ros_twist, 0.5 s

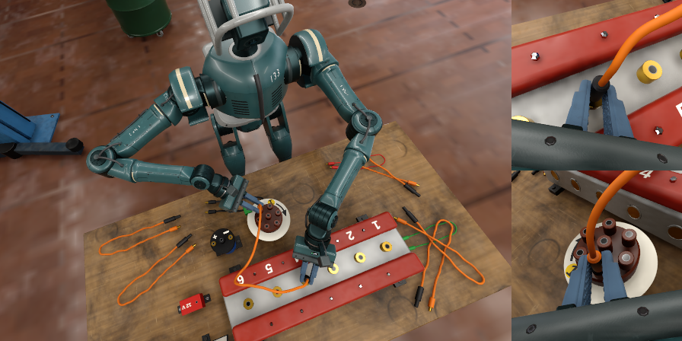R 429 -121 946, 53 62 -58, 77 -64 1, 14. L 679 -61 934, 60 -41 -69, -57 -82 -1, 15. Base. Camera 662 -157 1711, -43 9 -90, 34 94 -7

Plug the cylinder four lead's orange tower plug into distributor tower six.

right_twist: {linear: {x: -0.001, y: -0.001, z: -0.018}, angular: {x: 0.00, y: 0.00, z: 0.00}}
right_gripper: {position: 0.000}
left_twist: {linear: {x: 0.000, y: 0.000, z: -0.004}, angular: {x: 0.00, y: 0.00, z: 0.00}}
left_gripper: {position: 0.000}
cmd_vel: {linear: {x: 0.000, y: 0.000}, angular: {z: 0.000}}
